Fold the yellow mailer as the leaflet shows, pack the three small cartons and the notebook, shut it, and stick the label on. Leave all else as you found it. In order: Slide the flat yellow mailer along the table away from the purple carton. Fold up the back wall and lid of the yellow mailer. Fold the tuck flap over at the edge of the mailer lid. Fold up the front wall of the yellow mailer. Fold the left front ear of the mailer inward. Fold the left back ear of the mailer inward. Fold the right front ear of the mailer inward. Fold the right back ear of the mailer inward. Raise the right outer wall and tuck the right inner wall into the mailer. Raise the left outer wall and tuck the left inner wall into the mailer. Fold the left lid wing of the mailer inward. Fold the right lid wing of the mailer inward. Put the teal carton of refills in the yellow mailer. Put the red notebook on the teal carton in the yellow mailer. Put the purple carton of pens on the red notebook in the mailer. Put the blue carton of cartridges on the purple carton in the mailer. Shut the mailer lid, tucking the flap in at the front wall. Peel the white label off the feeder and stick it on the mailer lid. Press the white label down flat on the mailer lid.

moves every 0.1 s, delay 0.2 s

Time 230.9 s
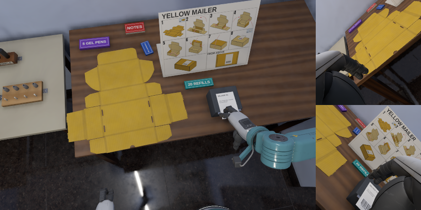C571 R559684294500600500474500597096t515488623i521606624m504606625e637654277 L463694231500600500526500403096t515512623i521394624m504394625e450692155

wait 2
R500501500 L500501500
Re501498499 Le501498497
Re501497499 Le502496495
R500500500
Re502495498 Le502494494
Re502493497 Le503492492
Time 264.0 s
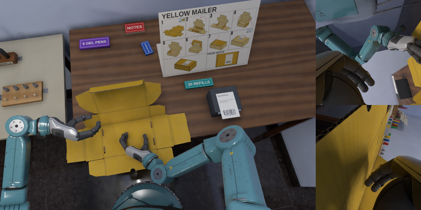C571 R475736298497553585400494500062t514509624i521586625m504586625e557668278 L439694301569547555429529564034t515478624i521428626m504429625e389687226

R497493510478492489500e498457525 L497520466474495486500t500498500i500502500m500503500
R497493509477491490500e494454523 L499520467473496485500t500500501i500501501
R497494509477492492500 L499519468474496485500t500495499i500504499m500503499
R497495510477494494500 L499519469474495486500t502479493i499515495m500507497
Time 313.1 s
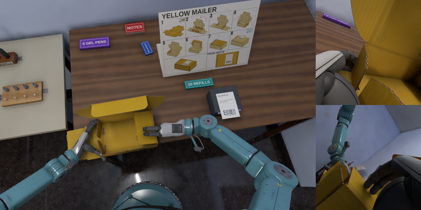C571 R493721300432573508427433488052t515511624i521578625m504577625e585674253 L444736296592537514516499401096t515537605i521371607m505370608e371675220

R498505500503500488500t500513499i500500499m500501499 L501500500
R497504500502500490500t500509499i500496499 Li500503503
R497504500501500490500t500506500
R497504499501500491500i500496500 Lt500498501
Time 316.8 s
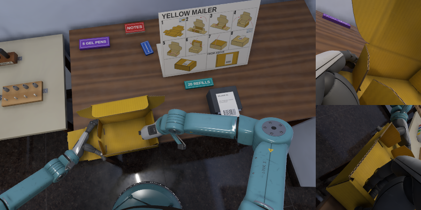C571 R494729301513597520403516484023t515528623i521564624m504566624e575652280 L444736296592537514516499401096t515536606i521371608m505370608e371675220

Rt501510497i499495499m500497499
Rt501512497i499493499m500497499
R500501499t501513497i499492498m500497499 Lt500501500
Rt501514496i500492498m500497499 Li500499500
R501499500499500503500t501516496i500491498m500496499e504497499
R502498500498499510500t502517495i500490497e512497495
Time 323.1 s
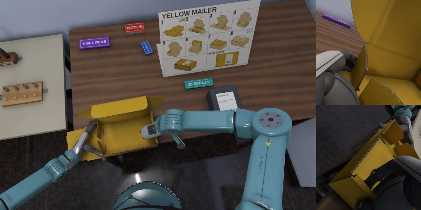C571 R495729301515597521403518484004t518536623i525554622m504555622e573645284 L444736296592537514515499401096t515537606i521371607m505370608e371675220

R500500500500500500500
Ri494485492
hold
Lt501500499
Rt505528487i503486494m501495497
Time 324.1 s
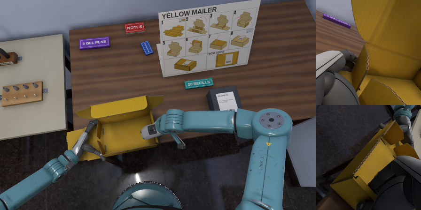C571 R495729301514597521403518484006t514535623i518555623m504556623e573645284 L443736296592537514516499401096t516536606i521370606m505370608e370675220

Ri499500499 L469488494
R501501499 L470485494
R502502498499500499500m501500500 L474484494
R502502498t501500500i503505502m501504502 L483489496
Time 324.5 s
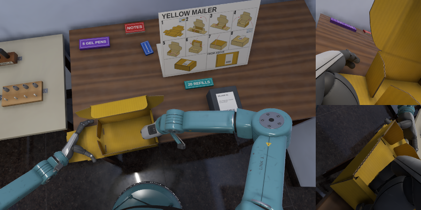C571 R495729301515597521403518484008t514534623i517556622m503557623e573645284 L432733294592537514516499401096t515536606i521370606m505370608e365669219

Rt502505500i504505503m501502502 L493495498
Rt502510498i504500501m501500501
Rt502511497i502496499m500497499
Rt501506498i501497499m500498499
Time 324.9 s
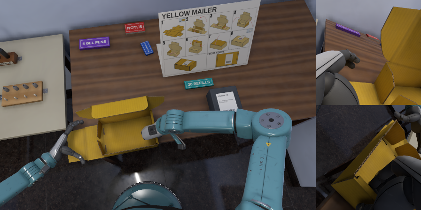C571 R496729301515597520403519484011t515535623i519560624m504560624e573645284 L425729293592537514516499401096t515536606i521370606m505370608e360664217

Rt500503500i500499500
Rt499500500i500500501m500498500
Rt500499500i500501500m500499500
Rt500499500i500501500m500498500
R500501500
hold
Rt500500501i500501501m500499500
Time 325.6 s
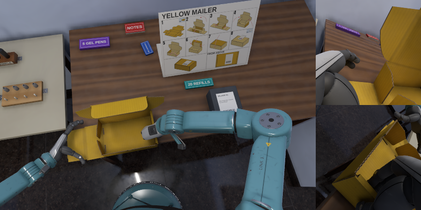C571 R496729301515597520403519484009t515536624i521561625m504559625e573645284 L425729293592537514516499401096t515536606i521370606m505370608e360664217

Rt500499500
R500500499 L497498498501501503500t500496504i500504504m500504504
R500500499499499503500t500500499i500499499 L490492492505504514500t500490508i500510508m500509508
R500499500499498505500i500500499m500501500 L486488487509507523500t500489510i500512510m500512510
Rt500499500i500501499m500502500 L492491487511508527500t500491507i500512509m500512509
R501497500500500503500t500498500i500503500m500503500 L500495490513509527500t500493505i500511508m500512508
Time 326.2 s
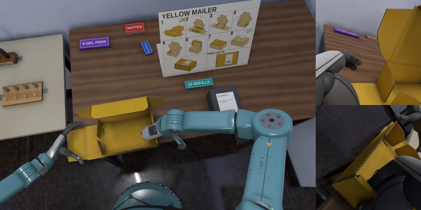C571 R496730300513597520403516482011t515535624i521561625m504559625e574645283 L422727291587548513512505401096t515530611i521376612m505376614e358661215

R501489500499500505500t500497500i500503500m500503500 L505498492514509527500t500495503i500512508m500513507
R501479500499500507500t500492501i500508501m500508500 L506498491514508526500t500496502i500513506m500513504
R501471501t500487501i500512501m500512500 L505497489515508526500t500496502i500513504m500512502
R500470500i500509500m500511500e508483500 L504497487516508526500t500494504i500510502m499510501
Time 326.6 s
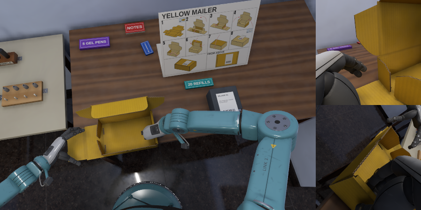C571 R496726300506598519402510482016t515532624i521564624m504562625e577645282 L421726287564575516494525404096t515521618i521391623m505392624e355659207

R500479500499500500500t500493500i500504500 L504497485516506526500t500492504i500509501m499512501
R501489500497502503500 L504497483517504526500t500490504i500511500m500512500
R500492501492507511500 L505496481519503525500t500487503i500511500m500512500
R499491502488511519500 L505496479520503523500i500511500m500505500
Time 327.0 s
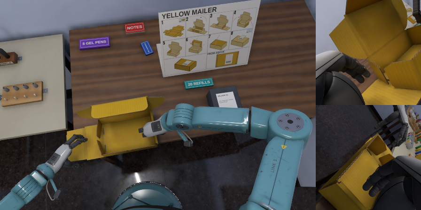C571 R496716300503598518402507482039t515521624i521574625m504574625e581639281 L422726281535589530472540413093t515514622i521405626m504407626e359666193

R500491503488513523500 L504495479521502520500t500490500i500504500m500505500
R499492502489514524500t500499500 L502494479521501518500t500490500i500504500m500504500
R498493501490515525500 L500494480521501517500t500490500
R496495501491516525500 L499494482521502516500i500500499m500501500
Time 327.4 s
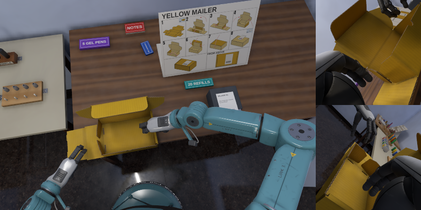C571 R495712301478597505402478498040t515520624i521574625m504575625e587642275 L422723274509583555454553428069t515500625i521416626m504416625e371673173

R495497501491516524500 L497495483521503515500t500498500i500504500m500502500
R492499501491517521500 L496497484521504515500i500501500m500501500
R487501501492519516500 L496500485522504516500t500497500
R483502501493519509500 L495504487522504518500i500498500m500499500
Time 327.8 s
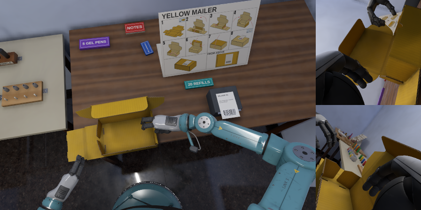C571 R492710301447585501418448524040t515519624i521574625m504575625e594655263 L421720267495563578439560448058t515492625i521419625m504419625e391677154

R482503501494517502500 L495510489522504520500i500499500
R484504501493516498500 L496516491521503522500i500502500m500501500
R485506501489518497500 L497524494519502524500t500501500i500499500m500500499e515515515
R486508500485521496500 L497529497518500526500t500499500i500501500m500501500e500515520
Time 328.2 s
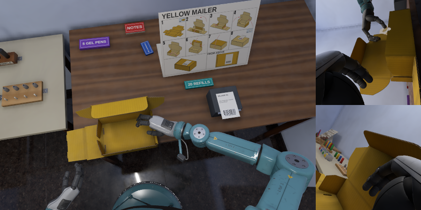C571 R485711302440579508433444549040t515519624i521574625m504575625e592663258 L418721262487533594421554470056t515490625i521418625m504418625e409680150

R487510500483522493500 L495533500516498527500i500499500m500499500e495516524
R489511501482521490500 L496536502514497526500e495518528
R491512501481519487500 L496542505512498524500e494520536
R492511501481517484500 L496541507509499520500e491518539
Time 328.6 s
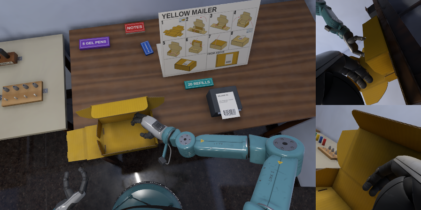C571 R479715302448585507449462577040t515519624i521574625m504575625e586658269 L416733261480502598406528481055t515489625i521419625m504418625e413687158

R493509500481514482500 L497525505504500511500
R494509500482512480500 L499509501
R494508500483509478500
R493509500483507476500 L500501499
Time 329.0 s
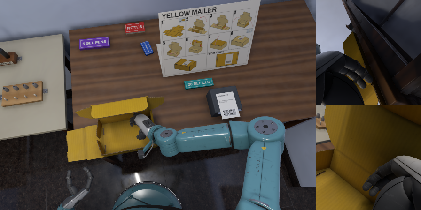C571 R477720302472595490466500594040t515519624i521574625m504575625e569652283 L415745263481486597402509482055t515489625i521419625m504418625e410693172

R492509499485507475500
R493512499488506477500
R495519502493504486500e465502503
R498526505e482507499
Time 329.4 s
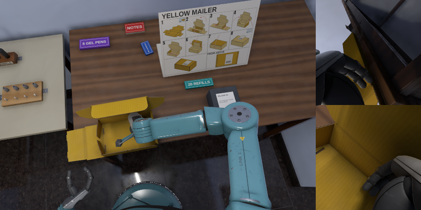C571 R475723301499596472478527594040t515519624i521574625m504575625e554648289 L415745263481487597402509482055t515489625i521419625m504418625e410693171

R499526505e492512496
R499522504
R499516502
R500513501
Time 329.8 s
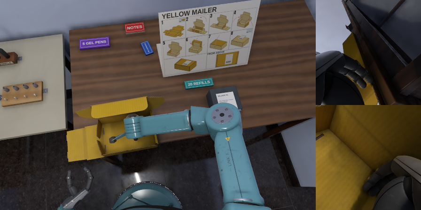C571 R475733303506594468483533593040t515519624i521574625m504575625e544650290 L415745263481487597402509482055t515489625i521419625m504418625e410693171

R501511498
Ri501506502m500503501
Ri501507502m500505502
Ri501509502 L500500501
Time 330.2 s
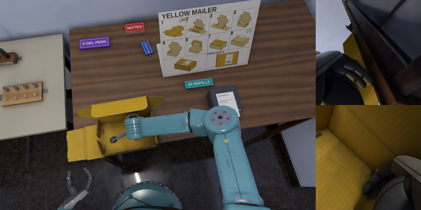C571 R474735304505595470483530594036t515519624i521569624m504571624e543652289 L415745263481487597402509482055t515489625i521419625m504418625e410693172

Ri501510502m500507502
Ri501511502
Ri501512502m500508502 L499502502
Ri501513503m500509502 L498507507
Ri502514503m500510502 L497511514
Ri502515502 L496509520
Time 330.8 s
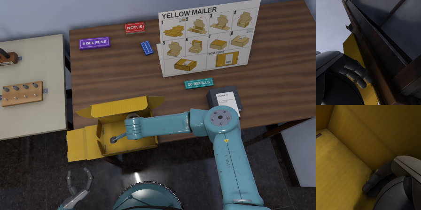C571 R474735304505595470483530594036t515519624i521569624m504571624e544652289 L415745263481487597402509482055t515489625i521419625m504418625e410693172

Ri502516502m500510502 L495504522
Ri502517502 L496497519499500500500
Ri502518502 L496491513497500500500
Ri502519502m500510503 L497480506492501499500
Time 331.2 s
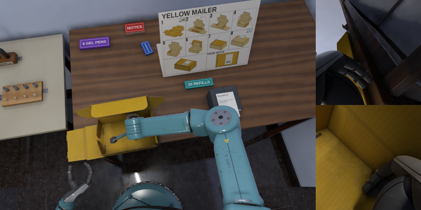C571 R474735304505595470483530594037t515519624i521570625m504572625e544652289 L414748270480486597402509482055t515489625i521419625m504418625e410696180

Ri502519502m500511503 L498472503489501496500
Ri502520501 L501473503489502492500
Ri503521501 L502479506490502487500
Rm499510502 L503485508492503484500
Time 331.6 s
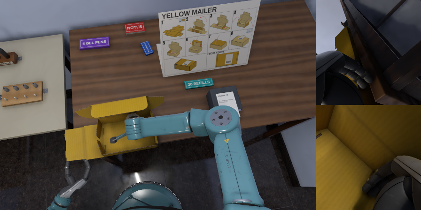C571 R474735303505595470483530594038t515519624i521571625m504573625e544652289 L413741273481496598402509482055t515489625i521419625m504418625e406693172

Ri503521501 L504488509493503482500
Ri502521501m499510502 L503490509494503481500
L503492509495503481500
Rm500507502 L503493508496503481500
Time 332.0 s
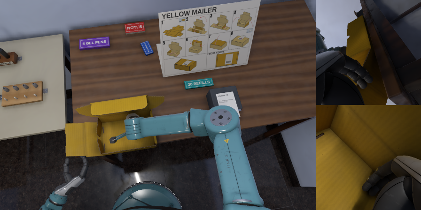C571 R474734304505595470483530594041t515519624i522574625m504576625e544652289 L414735275486513598405527483055t515489625i521419625m505419625e399689169

Rm500506502 L504494507497504481500m499498500
Ri501517500m500505502 L503494507498504481500
Rm500504502 L503494508498504481500m498498501
Ri501516500m500503502 L503494508497504481500m498498501
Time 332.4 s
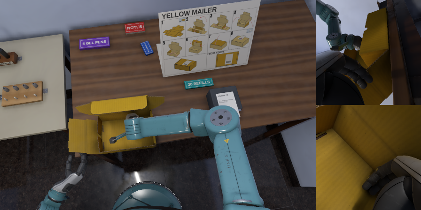C571 R474734304504596471483529594043t515519624i522576626m504578626e544652289 L416732278496522598415551485055t515489625i521419625m505419625e396689172

Rm500502501 L504494508497504481500m499498501
Ri500514500m500501501 L505492509496506483500
Rm500500501 L507489511495508484500
Ri500512500 L508486512494510485500
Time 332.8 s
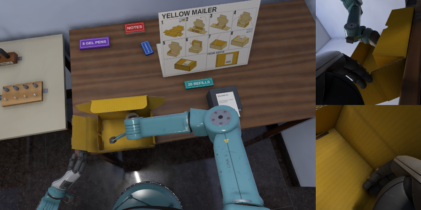C571 R474734304504596471482529594044t515519624i522577626m504578626e544652289 L419729280509525597431571488055t515489625i521419625m504418626e394690176

Rm500499501 L511486512493512486500m500498500
Ri500512500m500498501 L513486511494513487500m500500499
Ri500511500 L516487511494514488500i500498500m501501499
Rm501498500 L519488510495514488500
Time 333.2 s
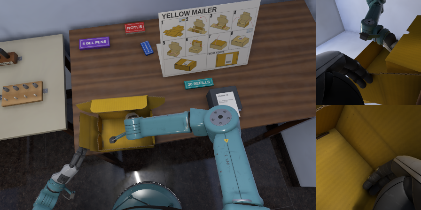C571 R473734304504596471482529594044t515519624i522577626m504578626e544652289 L423724283528529592446584490055t515489625i521420625m503417626e389690181

L521490510495515489500i500497500
Ri499510501 L523494511494516492500i501497500
Ri499509501 L523497512493517496500
Ri499508501 L519499510492516502500
